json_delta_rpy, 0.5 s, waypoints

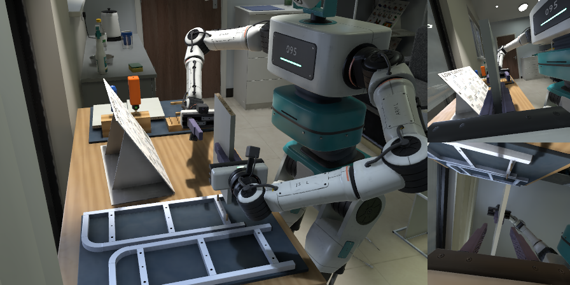R 373 -22 211, 16 98 6, -98 17 -6, 65. L 387 64 210, -17 -98 0, -98 17 -1, 12. Base. Camera 797 914 675, -37 -82 -43, -91 41 0

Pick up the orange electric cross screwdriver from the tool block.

{"right": {"position": {"x": 19.2, "y": -16.1, "z": 2.2}, "rotation": {"roll": -11.6, "pitch": -28.6, "yaw": 10.2}}, "left": {"position": {"x": 1.8, "y": -0.2, "z": -18.7}, "rotation": {"roll": 0.7, "pitch": 0.4, "yaw": 0.0}, "grip": 0.00}, "base": {"forward": -0.1, "left": 0.0, "turn_left": 0.0}}
